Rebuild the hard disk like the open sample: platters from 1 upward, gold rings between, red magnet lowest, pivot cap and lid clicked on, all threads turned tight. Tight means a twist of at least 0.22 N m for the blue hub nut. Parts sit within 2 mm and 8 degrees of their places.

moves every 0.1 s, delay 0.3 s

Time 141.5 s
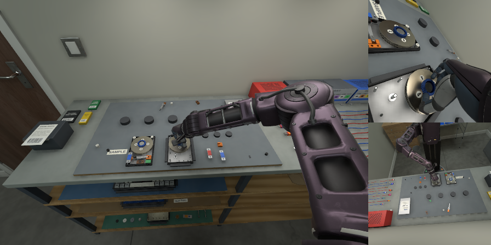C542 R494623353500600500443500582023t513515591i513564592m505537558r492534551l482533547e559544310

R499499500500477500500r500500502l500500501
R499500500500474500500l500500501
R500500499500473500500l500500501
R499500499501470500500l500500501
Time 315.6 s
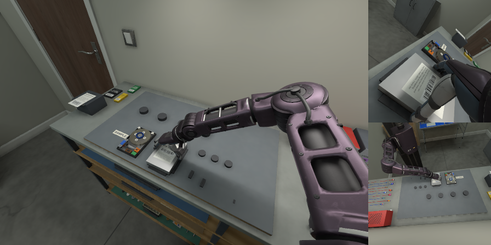C542 R483623340498600495410501544081t513484601i518595601m503594604r490594600l476587586e558546310

R499502499t500499500i500501500m500501500r500501500
Rt500497499i500502499m500502499r500502499l500503498
R499501499t500496497i500504497m500504497r500504497
R499500499t500493495i500510492m500507494r500513491l499512490
Rt500490491i500511491m500509492r500510492l499513489
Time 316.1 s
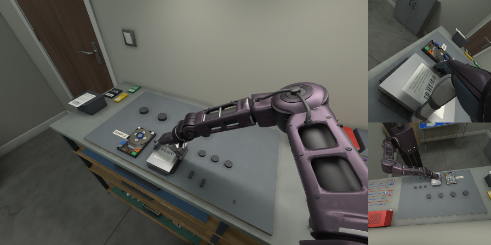C542 R483623340499600494411501545081t512482600i518597600m503596603r490596600l476587586e558546310

R499493499t498493494i500505496l500509492
R499484499t500498497m500504497l500505495
R499473498i500498502
R500464498t501502501
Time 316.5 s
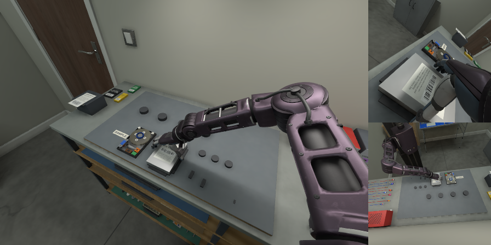C542 R483622339498600494411501545081t512472592i518608592m503604596r489606592l475600576e558545310

R503459494r500500501
R507457489e516473489
R511467483e517475488
R515484479r500499500e518483488
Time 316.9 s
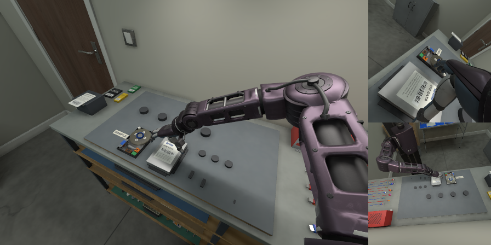C542 R484608338498600495411501545081t513473593i518606594m503606595r489607591l475602574e562538308

R512496483
R505500492
hold
R498500499
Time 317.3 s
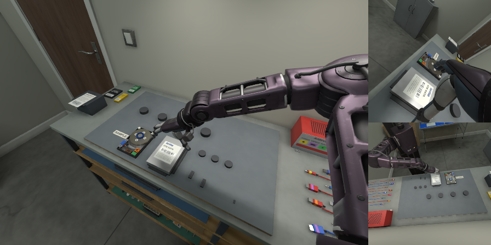C542 R489600332498600495411501545081t513473593i518606594m503606595r490606592l475602574e569530303

hold
hold
hold
hold
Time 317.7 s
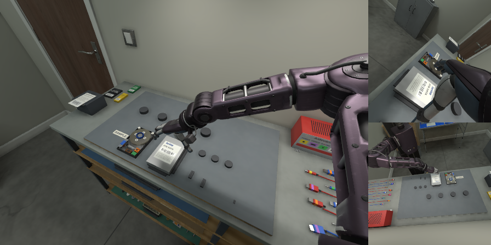C542 R490600331498600494411501545081t513473593i518606594m503606595r489606592l475602574e569530303

hold
hold
hold
hold
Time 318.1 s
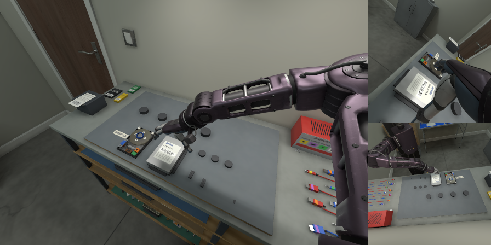C542 R490600331498600494411501545081t513473593i518606594m503606595r489606592l475602574e569530303

hold
hold
hold
hold
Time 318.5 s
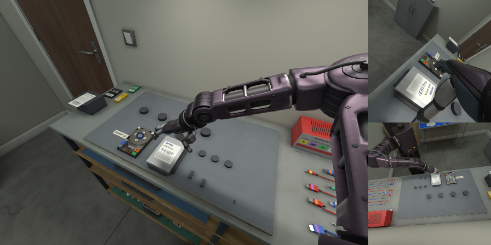C542 R490600331498600494411501545081t513473593i518606594m503606595r489606592l475602574e569530303

done
